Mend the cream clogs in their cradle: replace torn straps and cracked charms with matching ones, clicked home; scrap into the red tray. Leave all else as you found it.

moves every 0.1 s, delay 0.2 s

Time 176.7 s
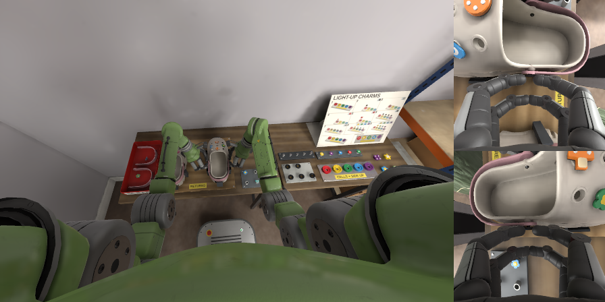C560 R505677336461589479494521598009t519487631i518512631m482506630r482494630e542635274 L468677333542589484508479403010t518513631i518487631m482494630r482506630e446613266 E495560

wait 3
Rt500503498i500495497m500497498r500503498 Lt500497498i500504498m500503498r500496498
Rt500500501i500499500m500499500r500501500 Lt500500499i500501500m500501500r500499500
Rt500499500i500501500m500501500r500499500 Lt500501500i500499500m500499500r500501500
Rt500498500i500502500m500502500r500498500 Lt500502500i500498500m500498500r500502500
Rt500497500i500503500m500502500r500498500 Lt500503501i500497500m500498500r500502500
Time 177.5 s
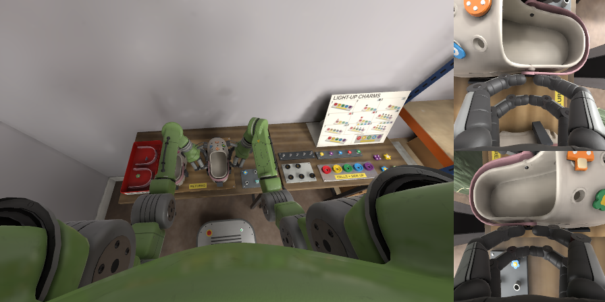C560 R505677336460589479494521598009t519487631i518512631m482507630r482494630e542635274 L468677333542589484508479403010t518513631i518487631m482493630r482506630e446613266 E495560

Rt500496500i500504500m500503500r500497500 Lt500504500i500496500m500497500r500503500
Rt500495500i500505500m500509500r500491500 L500500499t500505500i500495500m500491500r500509500
Rt500496499i500503499r500491500 Li500497500r500509500
Rt500498499 Li500499500
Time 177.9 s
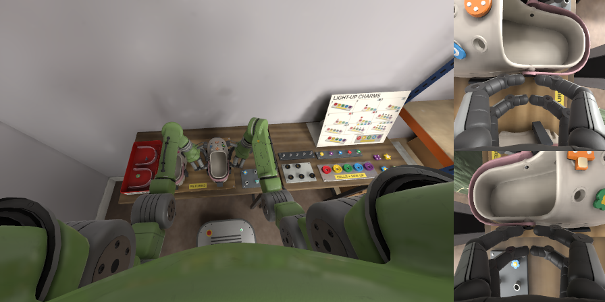C560 R505677336461589479494521598015t519484631i518515631m482509630r482492630e542635274 L468677333542589484508479403015t518516631i518485631m482491630r482508630e446613266 E495560

hold
Rt500501500
Rt500502500 Lt500498500
hold
